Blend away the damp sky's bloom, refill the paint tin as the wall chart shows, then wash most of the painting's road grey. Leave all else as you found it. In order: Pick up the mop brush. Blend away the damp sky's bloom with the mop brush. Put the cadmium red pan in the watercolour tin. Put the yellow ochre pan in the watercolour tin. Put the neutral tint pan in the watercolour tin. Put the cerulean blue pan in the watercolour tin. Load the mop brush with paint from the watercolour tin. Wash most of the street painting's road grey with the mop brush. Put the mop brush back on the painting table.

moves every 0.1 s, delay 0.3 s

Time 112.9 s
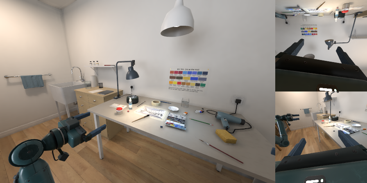C515 R590562291436507576575487565110e595618214 L453560343552507585418475552110e455621270 E512515

hold
E490504
E465513
E431525
E403535
E390540
E396538
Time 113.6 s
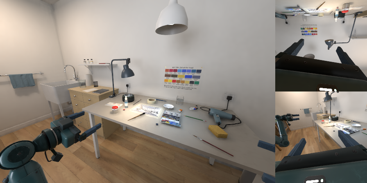C517 R584562298430507571570487570110e596617222 L444560339545507589414475545110e452620267 E508517

E422529
hold
hold
hold
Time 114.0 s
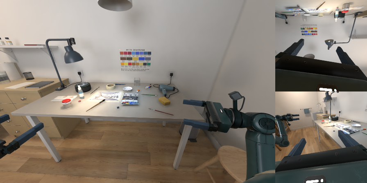C526 R544557327406507534533487594110e587613263 L399555303502507600403475504110e438616241 E482526

hold
hold
hold
hold
E506500
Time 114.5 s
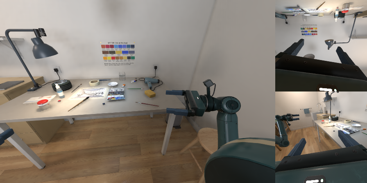C529 R532556331403507523522487597110e582612272 L391554292491507599403475493110e436614235 E476529

E527502
E558504
E591507
E618510
E634511
E635511
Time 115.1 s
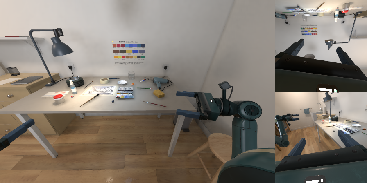C529 R547556325407507537536487592110e588612260 L402554307506507600403475507110e438614244 E484529

E622510
E597508
E562505
hold
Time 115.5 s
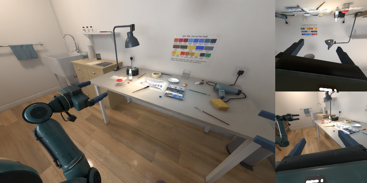C532 R595555286441507581580487559110e595610209 L462553348558507581422475558110e459613275 E516532

hold
hold
hold
hold
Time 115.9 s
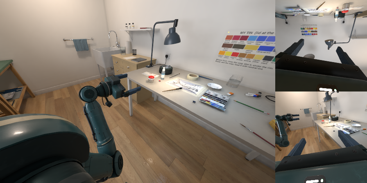C533 R608554258465507593593487535110e587610184 L497552354578507563440475576110e474612284 E532533

hold
L501503502499500501460
L503507505497501503460
L506513510495502507460
L508519513493503510460
L509524516491504512460
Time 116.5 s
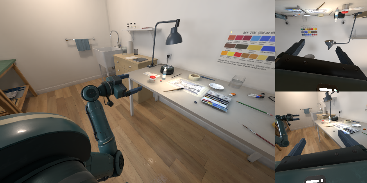C533 R608554258466507594593487535110e587610184 L498553355578508562441476577101e475612285 E532533

L510526517490504513460
L510527518490504514460
L510528518490503514465
L510527517490503513500
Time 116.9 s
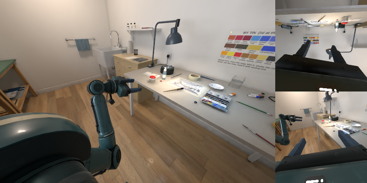C533 R608554258466507594593487535110e587610184 L501562361578527556449476583065e471611290 E532533

L510527517490504513500
L509527517490504514500
L509527517490504514500
L509526517490504514500
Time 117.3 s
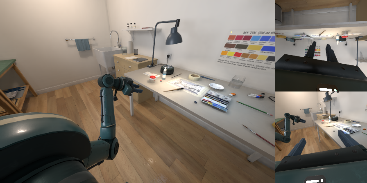C533 R608554258466507594593487535110e587610184 L506574369573551546458480588029e468608298 E532533

L509526517490504514500
L508524515491503513500
L506520513492503511500
L504514509494502507500
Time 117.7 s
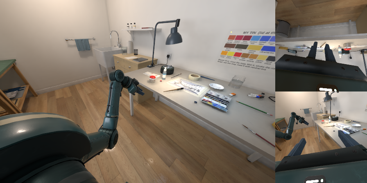C533 R608554258466507594593487535110e587610184 L509586377562572533467486593026e466602306 E532533

L503509506497501504500
L501504502499500502500
L500501500500500501500
hold
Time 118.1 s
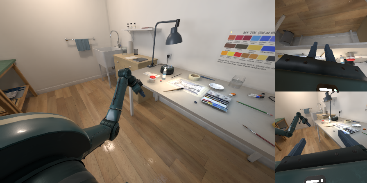C533 R608554258466507594593487535110e587610184 L511594382552583522471492595026e467596313 E532533

hold
R500499500 L500499500
R500495500e500495500 L500494500e498494501
R500487500e500487500 L500486500e498486501
R500480500e501480500 L500480500e500480500
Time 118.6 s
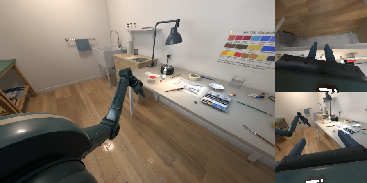C533 R608554258466507594593487535110e587610184 L512594382551583522472492596026e467596314 E532533

R500478500e501478500 L500478500e501479500
R500480500e499480500 L500481500e500480499
R500487500e497486500 L500488500e499486499
hold
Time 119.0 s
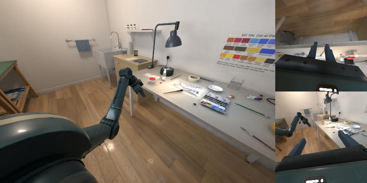C533 R608553258466507594593487535110e587611184 L512594382551583522472492596026e467596314 E532533

hold
hold
hold
L500499500
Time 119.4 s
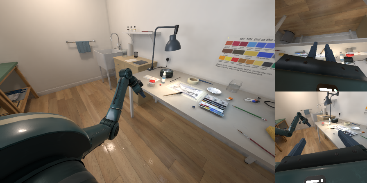C533 R608554258466507594593487535110e587610184 L512595382551583522472492596026e467596314 E532533

B501499500
B506496501
B513491502
B521485502
B528480503
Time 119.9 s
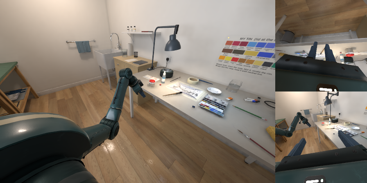C533 R608554258466507594593487535110e587610184 L512594382551583522472492596026e467596314 E532533

B535475504
B541472504
B545469505
B548466506
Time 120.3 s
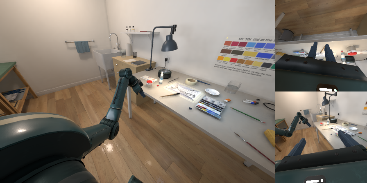C533 R608554258466507594593487535110e585610183 L512594382551583522472492596026e465596313 E532533

B550464506
B552464505
B551465505
B548466506
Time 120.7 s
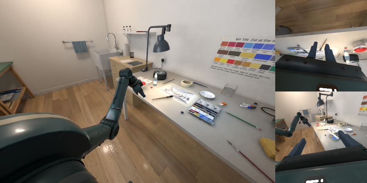C533 R608554258466507594593487535110e584610182 L512594382551583522472492596026e464596313 E532533

B546468506
B543470505
B537474504
B531478503
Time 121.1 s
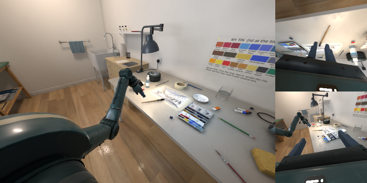C533 R608554258466507594593487535110e584610182 L512594382551583522472492596026e464596313 E532533

B524483502
B517488502
B509494501
hold
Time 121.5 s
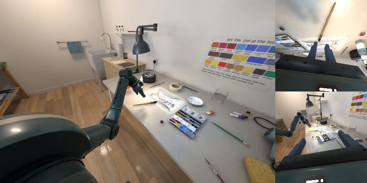C533 R608554258466507594593488535110e585610183 L511594382551583522472492596026e465596313 E532533

hold
hold
hold
hold
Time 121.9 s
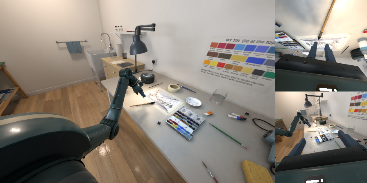C533 R608554258466507594593487535110e587610184 L512594382551583522472492596026e467596314 E532533

L500503500499500501500
L499507500498501503500
L498513500496502505500
L498518500495502507500
L498520499494502508500
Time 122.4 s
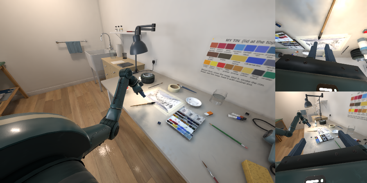C533 R608554258466507594593487535110e587610184 L512595382550584521472492596026e467595314 E532533

L498519499494502508500
L499515499496502506500
L499509499498501504500
L499504499499500502500
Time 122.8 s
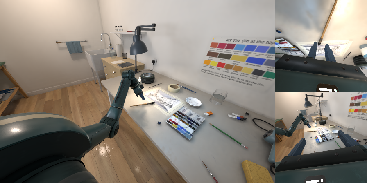C533 R608554258466507594593487535110e587610184 L511602382542590514475497597026e467594315 E532533

hold
L500500500
hold
hold
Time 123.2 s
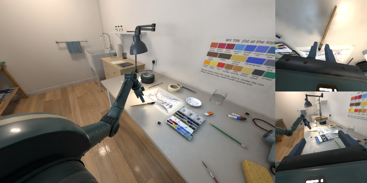C533 R608554258466507594593487535110e587610184 L510606382536593509476500597026e467593316 E532533

L500500500499500502500
L499501501499501505500
L497503502498501509500
L495505501498501512500
L495505501497502515500
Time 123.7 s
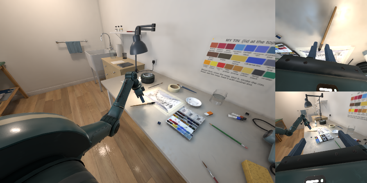C533 R608554258466507594593487535110e587610184 L510606382534594508476500597026e467593316 E532533

L495505502496502516500
L495505502496502516500
L495505502497501515500
L496507501498501512500e504489507
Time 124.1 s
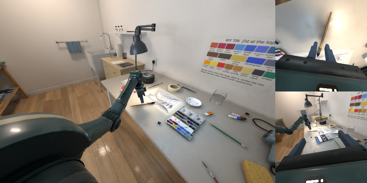C533 R608554258466507594593487535110e587610184 L508609383516599504479500598026e469588320 E532533

L497510501499501509500
L498512500
L500512500
L500508500500500500500
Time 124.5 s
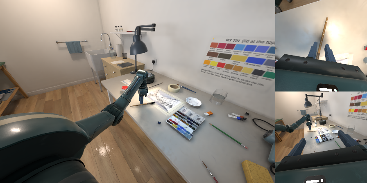C533 R608554258466507594593487535110e587610184 L506612383496600499480500598026e472582323 E532533

hold
hold
hold
L500500500500500500474
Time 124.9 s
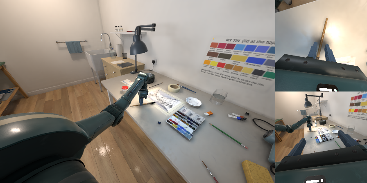C533 R608554258466507594593487535110e587610184 L506616383493600499480500598026e472583323 E532533

hold
hold
hold
hold
hold
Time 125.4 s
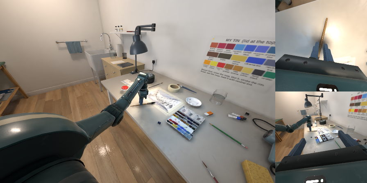C533 R608554258466507594593487535110e587610184 L506615384493600499480500598011e472583323 E532533

L500500500500500499500
L500499500500500497500
L500499500501500493500
L500500500502500488500
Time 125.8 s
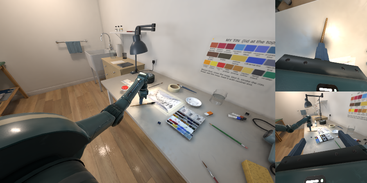C533 R608554258466507594593487535110e587610184 L506615383493600499480500598000e472583323 E532533

L500499500503499485500
L500498501503499483500
L501499501503500482500
L501499501504500482500
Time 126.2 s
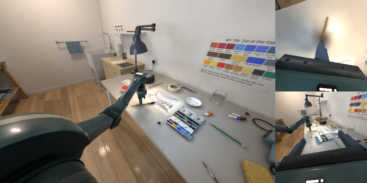C533 R608554258466507594593487535110e587610184 L506615383506600501480500598000e469586322 E532533

L501499500504499482500
L501499500503499481500
L501499500503500482500
L501499501504500482500
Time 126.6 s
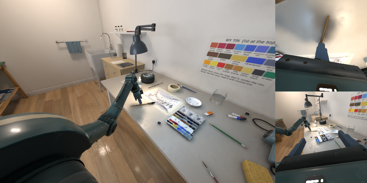C533 R608554258466507594593487535110e587610184 L506614384533594507480500598000e464593317 E532533

L502499501504500482500
L502500500503500482500
L502499500503500485500
L501499500502499488500
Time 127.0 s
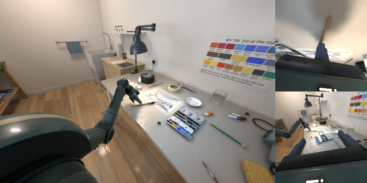C533 R608554258466507594593487535110e587610184 L507614384557581512480500598000e461599311 E532533

L500492500502499492500
L500482500
L500477501
L500480501
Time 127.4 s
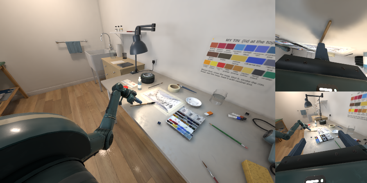C533 R608554258466507594593487535110e587610184 L507613384573567515480500598000e460603306 E532533

L500487500
hold
hold
hold
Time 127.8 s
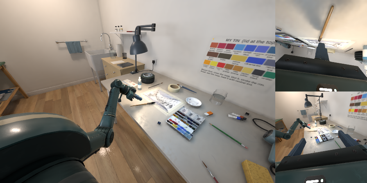C533 R608554258466507594593487535110e587610184 L507604384574566516480500598000e461602308 E532533

hold
L500501500499501502526
L500502500499501505500
L500504500498500509500
L500506499497500513500
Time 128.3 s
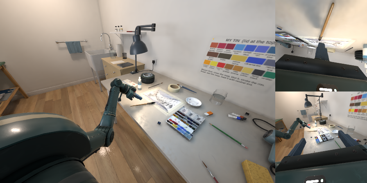C533 R608554258466507594593487535110e587610184 L508604384574566516480500598000e461602308 E532533

L500507499497500516500
L500507499497500518500
L499507499496500519500
L499507500496500519500
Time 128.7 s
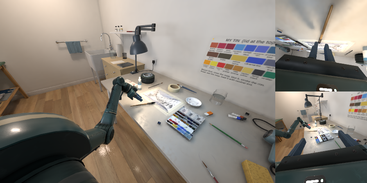C533 R608554258466507594593487535110e587610184 L507605384565575513480500598026e461599311 E532533

L499506499496500518500
L499506499496501518500
L499506499497501518500
L499505499497500518500
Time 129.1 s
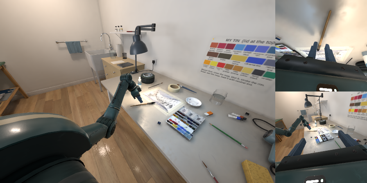C533 R608554258466507594593487535110e587610184 L507609384542591508480500598026e463594316 E532533

L500505498496500518500
L500505499496500517500
L499507499498501514500
L499510499499501509500
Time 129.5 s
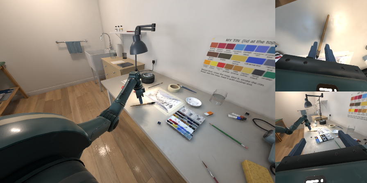C533 R608554258466507594593487535110e587610184 L506611383516599503480500598026e467588320 E532533

L500512499499500505500
L500513500
L500508500
hold
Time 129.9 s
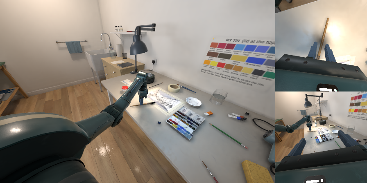C533 R608554258466507594593487535110e587610184 L506615383495600499480500598026e472583323 E532533

hold
L500500500500500500474
hold
hold
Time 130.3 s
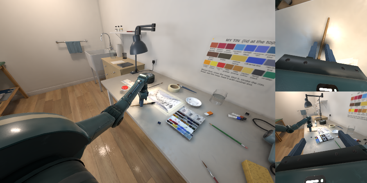C533 R608554258466507594593487535110e587610184 L506618383493600498480500598026e472584322 E532533

hold
hold
hold
L500500500500500499500
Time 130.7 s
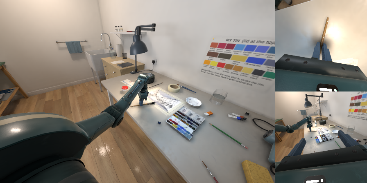C533 R608554258466507594593487535110e587610184 L506618383493600498480500598009e472584322 E532533

L500500500501500498500e494501501
L500500501501500495500
L501500501502500490500
L501499500503500486500
L500499500503499484500
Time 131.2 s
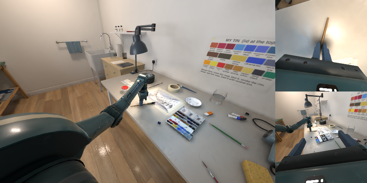C533 R608554258466507594593487535110e587610184 L506618383495600499480500598008e471584322 E532533

L500499501503499482500
L501500501503500481500
L501500500504500481500
L501500501504499481500
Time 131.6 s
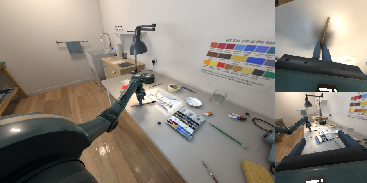C533 R608554258466507594593487535110e587610184 L506617383516599503479500598008e466589320 E532533

L501500501504500482500
L502500501504500482500
L502500500504500481500
L502501500503500481500
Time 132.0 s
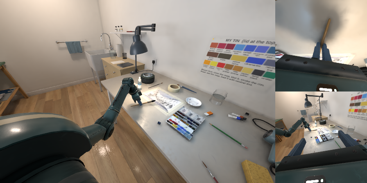C533 R608554258466507594593487535110e587610184 L507616383542590509479500598008e460596314 E532533

L502501500503500483500
L502500500503499486500
L502498500502499489500
L501489500501500494500
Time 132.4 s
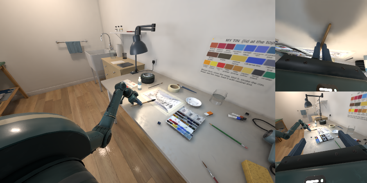C533 R608554258466507594593487535110e587610184 L508616383565575513480500598008e458602308 E532533

L501479500
L500477500
L500484500
L500491501
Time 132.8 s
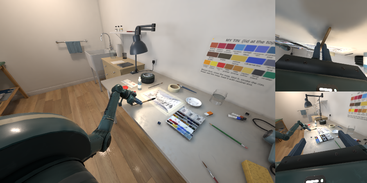C533 R608554258466507594593487535110e587610184 L508612383574566516479500598008e458604304 E532533

hold
hold
hold
L500500499
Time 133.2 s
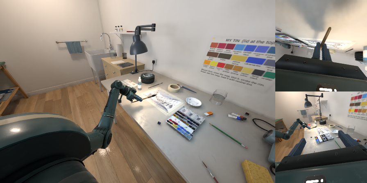C533 R608554258466507594593487535110e587610184 L508606383574566516479500598008e458603307 E532533

hold
L499499501500501501500
L497497503502502503500
L495493506504504506500
L493490508505506509500
L491488510507507512500
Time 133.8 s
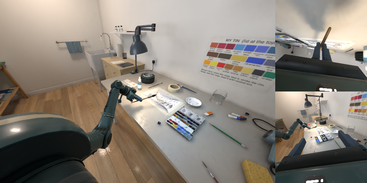C533 R608554258466507594593487535110e587610184 L508606383574566515480500598008e458602307 E532533

L491488510508508513500
L492487509507508512500
L494489508506506511500
L496492505504504508500
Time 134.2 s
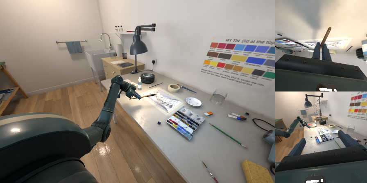C533 R608554258466507594593487535110e587610184 L505602387566574515488490599008e456597313 E532533

L498495503503503504500
L498498502
L499499501500500501500
hold
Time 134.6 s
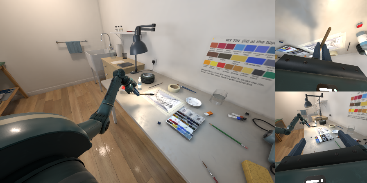C533 R608554258466507594593487535110e587610184 L502598390554582516500481598008e455591319 E532533

hold
hold
B499501496
B499503488
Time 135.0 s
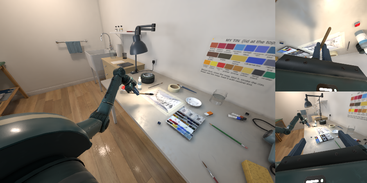C533 R608554258466507594593487535110e587610184 L502597390553583517502479598008e454590319 E532533

B500505479
B500507471
B500508463
B499510455
